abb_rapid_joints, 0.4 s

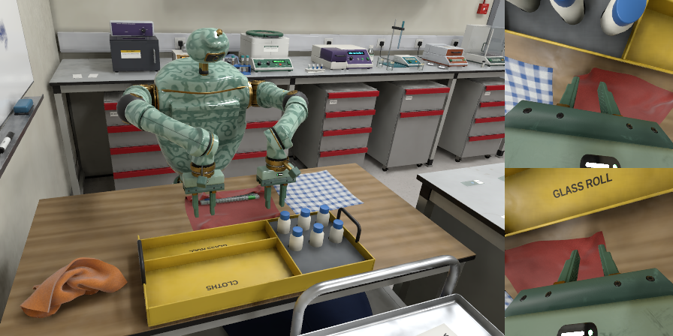R joints 120 13 -112 58 -100 92 15, 683 -118 857, 8 0 -100, -1 -100 0, 36. L joints 117 9 -108 52 -104 95 12, 692 102 857, 8 0 -100, 1 -100 0, 36. Torso joints 168. Base. Camera 1590 -311 1462, -84 31 -44, 32 94 5
T_ROB_R: MoveAbsJ [119.9,12.8,-112.1,57.9,-99.8,92.3,14.6], vmax, fine, tool0;
T_ROB_R: g_MoveTo 35.7;
T_ROB_L: MoveAbsJ [117.2,9.3,-108.1,51.6,-103.7,95.4,11.9], vmax, fine, tool0;
T_ROB_L: g_MoveTo 35.6;
Set_torso [167.9];
Set_base [0.0,0.0,0.0];

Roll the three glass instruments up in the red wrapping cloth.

T_ROB_R: MoveAbsJ [125.8,22.1,-110.7,81.6,-102.6,90.6,29.4], vmax, fine, tool0;
T_ROB_L: MoveAbsJ [122.9,21.0,-106.8,78.7,-106.4,94.0,27.7], vmax, fine, tool0;
